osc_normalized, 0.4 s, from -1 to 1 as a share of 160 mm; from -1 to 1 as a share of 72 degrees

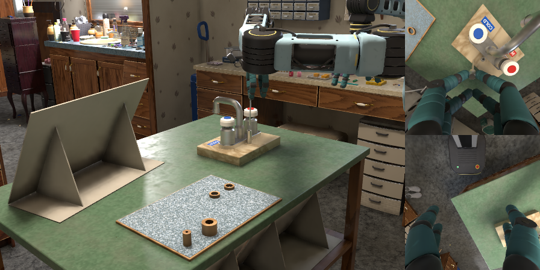R 343 60 1085, 0 0 -100, 0 100 0, 112, tips 19 -66 131, 19 66 131, -19 66 131, -19 -66 131. L 492 310 1044, -1 1 -100, 92 -38 -2, 9, tips 18 12 131, 19 -13 131, -19 -6 128, -19 6 128. Base. Camera -618 1008 1356, 86 -40 -32, -43 -90 -3

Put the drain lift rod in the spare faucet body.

[-0.001, 0.000, 0.000, 0.000, 0.000, 0.000, -1.00, 0.000, 0.000, 0.000, 0.000, 0.000, 0.000, 0.000, 0.000, 0.000, 0.000, 0.000, 0.000, 0.091, -0.087, -0.076, 0.000, 0.000, 0.000, 1.00, 0.000, 0.000, 0.000, 0.000, 0.000, 0.000, 0.000, 0.000, 0.000, 0.000, 0.000, 0.000, 0.000, 0.000, 0.000]
